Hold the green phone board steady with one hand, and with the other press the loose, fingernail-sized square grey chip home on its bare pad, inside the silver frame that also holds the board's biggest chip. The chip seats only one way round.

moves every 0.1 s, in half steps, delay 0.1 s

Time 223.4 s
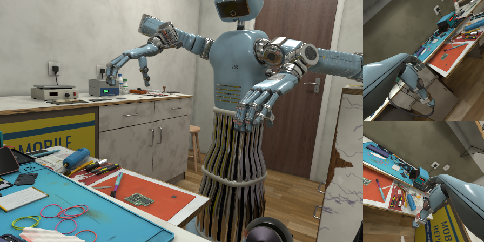C510 R452508476500600500423500437108t516523626i525655627m507655627r489656622l472656603e454446570 L549528420500600500577500563108t516477626i525345627m506345627r489344622l472344603e649485471

hold
Rt507504501i500504499m500501500
Rt536527500i501518492m500513499r500505499
Rt559558483i502532480m499537490r498520493l496505495
Rt554582457i503538468m498545482r495533484l491510489
Rt514587439i503530469m498544468r493537476l486517478
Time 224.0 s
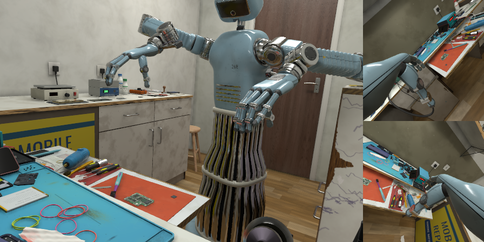C510 R452508477500600500422500437108t553548626i526674619m506672626r488663621l471657602e454446570 L549528420500600500577500563108t516477626i525345627m506345627r489344622l472344603e649485471

Rt483563450m499525476r494528475l487516477
Rt480530476i501506491m500509489r497512487l492508488
Rt487509495i501500500m500499501r499505493
Rt494498507i502491513m500469529r500488514l499499501
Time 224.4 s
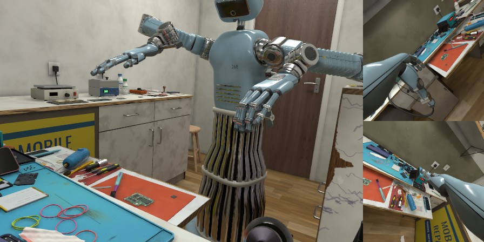C510 R452508477500600500422500437057t566636564i529704588m505715596r481703593l458671585e454446570 L549528420500600500577500563108t516477626i525345627m506345627r489344622l472344603e649485471

Rt490492516i502477528m500396537r504427540l503471522
Rt482487519i502472531m501358488r509369512l515416520
Rt476488514i502478521m501388445r509376454l521393480
Rt483490509r506432433l514424447
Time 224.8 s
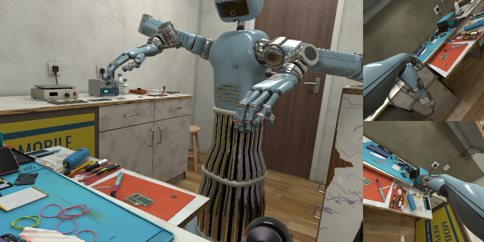C510 R452508477500600500422500437000t553630578i531683614m505609632r485626632l464634612e454446570 L549528420500600500577500563108t516477626i525345627m506345627r489344622l472344603e649485471

Rt491495502i500491507m500492475l509472454
R500500500t497496502m500498491
Rt498498501m500501493r500501496l502500497
Rt499499501i500498501m500500497r500500497l501500497 Le500486497
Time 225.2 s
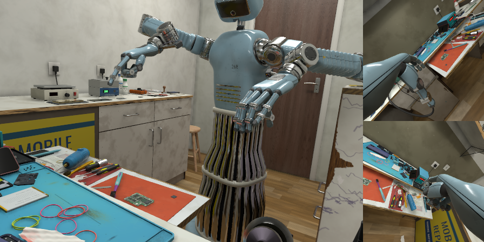C510 R452508477500600500422500437000t536620586i532668626m506562574r491558565l479557562e454446570 L549528420500600500577500563108t516477626i525345627m506345627r489344622l472344603e649485471

Rt499500499m500500498 Le503460495
Rm500500499l500500498 Le501444492
Rl500500498 Le498446491
Rr499500500l500500498
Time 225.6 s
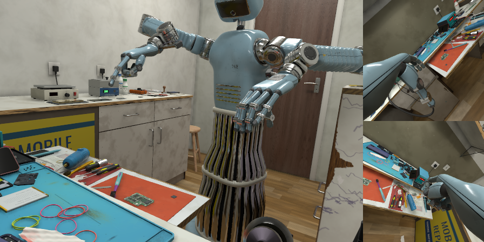C510 R453508476500600500423500437000t534619586i532666627m506562570r491558563l479557559e454446570 L549528420500600500577500563108t516477626i525345627m506345627r489344622l472344603e649477470

hold
Rl500501499
hold
hold
Le501508502
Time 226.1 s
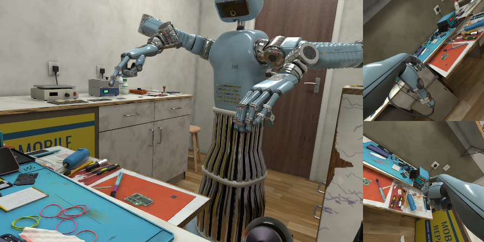C510 R452508476500600500423500437000t534619585i532666627m506562569r490558562l478558557e454446570 L549528420500600500577500563108t516477626i525345627m506345627r489344622l472344603e649474470

Le502538506
Le502556509
Le498564510
L498498501t500493500i500508500m500508500r500508500l500504503e494558508
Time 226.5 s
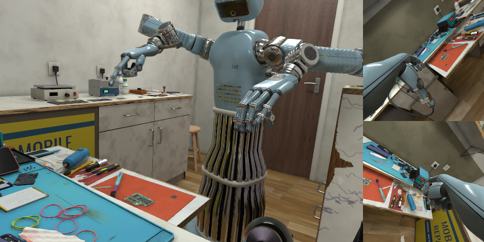C510 R452508476500600500423500437000t534619585i532666627m506562569r490558563l478558557e454446570 L549528420500600500577500563108t516477626i525345627m506345627r489344622l472344603e649481471

L496494501t500491502i500512500m500512500r500512500l500509503e494532502
L487486498500498500500t500489500i500512500m500512500r500512500l500509502
L471470490500494500500t500490500i500512500m500512500r500512500l500512500
L452454483500492500500t500488500i500512500m500512500r500512500l500511499
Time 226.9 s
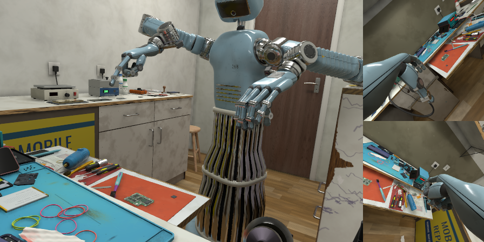C510 R453508477500600500423500437000t534619585i532666627m506562569r490558563l478558557e454446570 L547526420500600500576500564093t516467627i525358627m506357627r489357622l472354607e647488471

L436438483498492501500t500492500i500512500m500512500r500512500l500511499
L430428483498490501500i500512500m500512500r500512500l500511499
L433424480498488501500t500495499i500512500m500512500r500512500l500512500
L435426479498488501500t500491500i500512500m500512500r500512500l500512500
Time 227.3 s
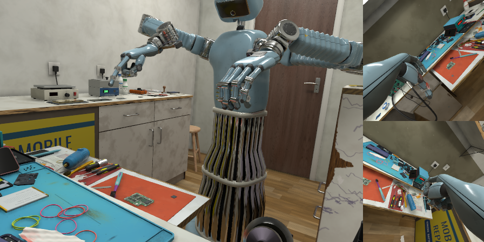C510 R452508477500600500422500437000t534619585i532666627m506562569r490558563l478558557e454446570 L532512416500600500572500570068t516457628i525374627m506373627r489373622l472370606e636479459

L438428479498488501500t500488500i500512500m500512500r500512500l500512500
L440438482498484501500t500488500i500512500m500512500r500512500l500512500
L448462489498480501500t500488499i500512500m500512500r500512500l500512500
L461484494498474501500t500488499i500512500m500512500r500512500l500511500
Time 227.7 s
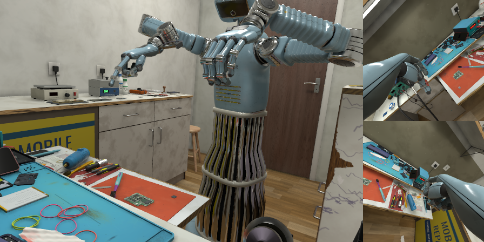C510 R453508476500600500423500437000t534619585i532666627m506562569r490558563l478558557e454446570 L520499411500600500563500578040t516445628i525389627m506388627r489388622l472386606e619473449

L475502498498468501500t500488499i500505500m500505500r500505500l500505500
L484512500498464501500t500490501i500504500m500504500r500504500l500503500
L486516502500464500500t500489500m500502500
L486516502500464500500t500494499
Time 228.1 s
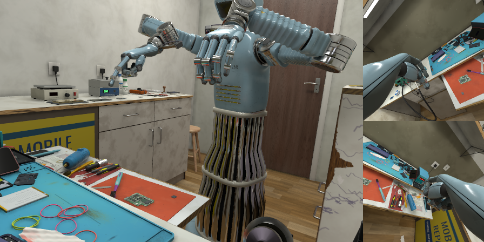C510 R452508476500600500422500437000t534619585i532666627m506562569r490558563l478558557e454446570 L514500411500600500541500591017t516430628i525397627m506397627r489397622l472394606e605477444

L484516500500464500500
L484518500500464500500t500500499
L487518500500466500500t500499500
L487516500500468500500t500498500i500501500
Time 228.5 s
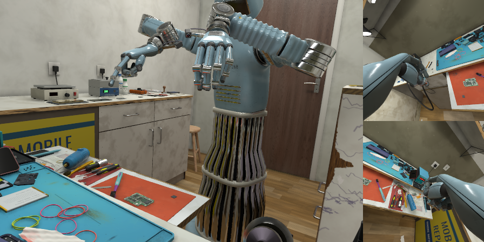C510 R452508476500600500422500437000t534619585i532666627m506562569r490558563l478558557e454446570 L511504411500600500514500599011t516425626i525398627m506398627r489398622l472395606e590482443

L487516500499466498500t500499500e442502502
L486516502499464498500t500499500e443480501
L484518503502464499500e452452499
L486518502500464500500i500499500e455434499
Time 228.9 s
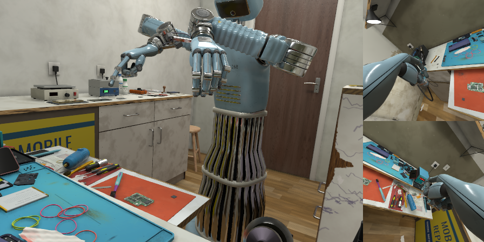C510 R452508476500600500422500437000t534619585i532666627m506562569r490558563l478558557e454446570 L508508411500600500487500599009t517424626i525399627m506398627r489398622l472395606e578482443

L489516499500464500500e453438503
L487516498500464500500e450450509
L486516499500464500500e444460514
L487516500500464500500e442468518
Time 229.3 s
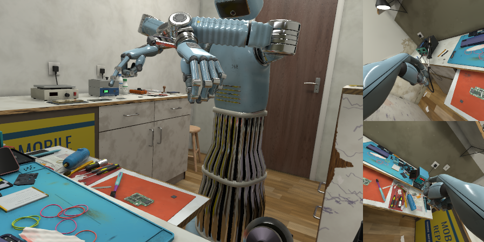C510 R452508476500600500422500437000t534619585i532666627m506562569r490558563l478558557e454446570 L505512410500600500460500591009t517424627i525398627m506398627r489398622l472395606e566469444

L487516500500464500500e440476522
L486514502500464500500e438486526
L486516502500464500500e436494530
L486518502500464500500e438500535
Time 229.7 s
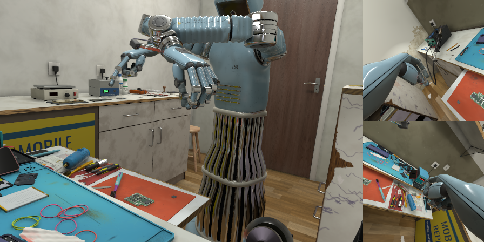C510 R452508476500600500422500437000t534619585i532666627m506562569r490558563l478558557e454446570 L502515410500600500435500576009t517424626i525398627m506398627r489398622l472395606e553464449

L486518499500464500500e436504542
L486516499498466501500e432506547
L487512500498470501500
L492508499498476501500
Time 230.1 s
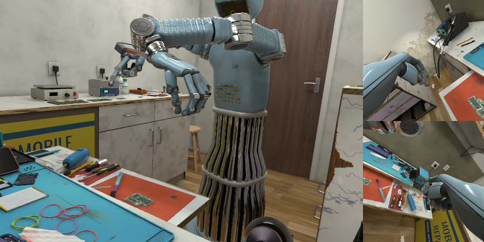C510 R452508476500600500423500437000t534619585i532666627m506562569r490558563l478558557e454446570 L498519410500600500417500556009t517424626i525398627m506398627r489398622l472395606e538465458

L497508500500486500500
L500504500499494498500
hold
R501498502
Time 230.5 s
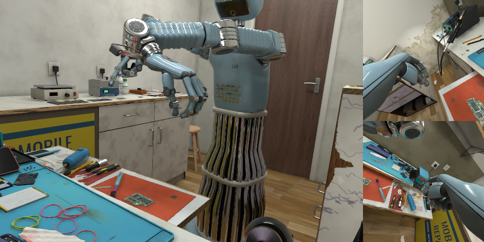C510 R452508476500600500423500437000t534619585i532666627m506562569r490558563l478558557e454445570 L498521411500600500412500548009t517424626i525398627m506398627r489398622l472395606e528468467

hold
hold
R500500500 L500500500
R500508500e497514500 L500508500e502510493
R500522500e492532499 L500520500e507526486
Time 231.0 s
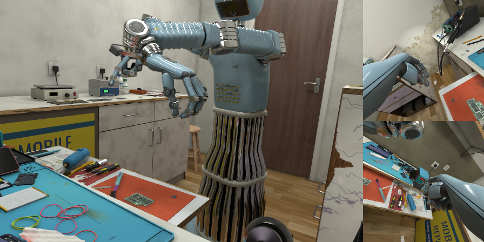C510 R452508476500600500423500437000t534619585i532666627m506562569r490558563l478558557e454445570 L498521410500600500412500548009t517424626i525398627m506398627r489398622l472395606e528468467

R500534500e489544499 L499532498e509534479
R500540500e487550498 L499540498e509532477
R500548500e486558496 L500550500e506532476
R500550500502500499500e488556495 L500548500e506530479
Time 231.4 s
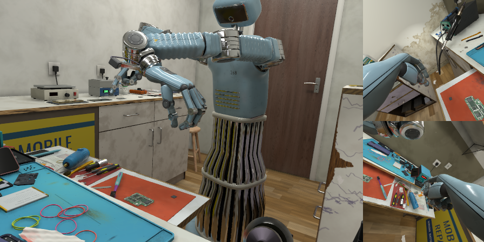C510 R452515477500600500423500437000t534619585i532666627m506562569r490558563l478558557e452455570 L497528410500600500412500548009t517424626i525398627m506398627r489398622l472395606e530475463

R500544500e488550495 L501544502502500499500e504528481
R500538500e489548496 L501540502e504528481
R500540500e489548496 L500538500e506528479
R500542500e488550495 L500540500e506528479
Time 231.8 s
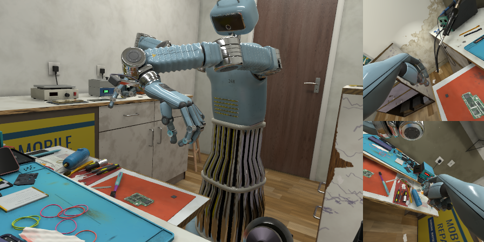C510 R452527476501600501423501437000t534619585i532666627m506562569r490558563l478558557e449466569 L497540410501600500412501548009t517424626i525398627m506398627r489398622l472395606e531482458

R501542502e488550495 L502540499e506530479
R501538502e488546495 L500538500e504530481
R500540500e488548495 L501540502e503530482
R500536500e488544495 L501536502e503528482
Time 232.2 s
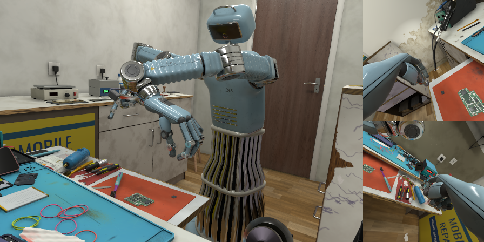C510 R452536476501600501422501437000t534619585i532666627m506562569r490558563l478558557e447477568 L497549410501600500412501548009t517424626i525398627m506398627r489398622l472395606e532488454

R500534500e488544495 L500534500e503526482
R501538502e486548493 L500538500e503530482
R503542500e486552493 L500542500e502532480
R500542500e485552492 L501540502e502532480
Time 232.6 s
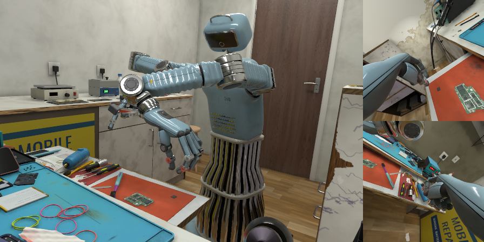C510 R452544476501600501423501437000t534619585i532666627m506562569r490558563l478558557e444488566 L497557410501600500412501548009t517424626i525398627m506398627r489398622l472395606e533495450

R501540502e485552492 L501538502e503530482
R501536502e486552493 L503536500e503530482
R501530502e486546493 L501530502e504524483
R501520502498500501500e486540493 L501520502e504520483
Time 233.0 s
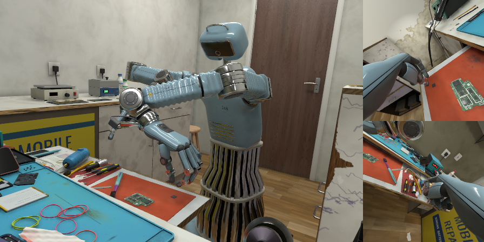C510 R452554476501600501423501437000t534619585i532666627m506562569r490558563l478558557e440500565 L498566410501600500412501548009t517424626i525398627m506398627r489398622l472395606e533502445

Re492524496 L500508500498500501500
L501498502
hold
hold
